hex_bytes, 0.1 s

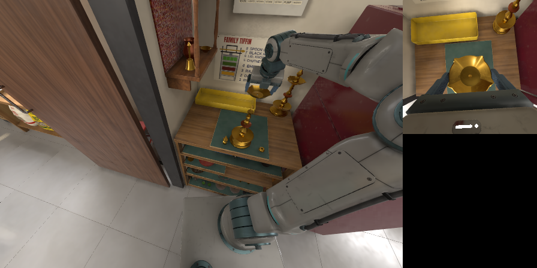R 263 339 548, 12 90 41, 96 0 -27, 99. Base. Camera 671, 0 76 65, 100 0 0

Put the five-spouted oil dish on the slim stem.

7567DE7F180080080030A800800800
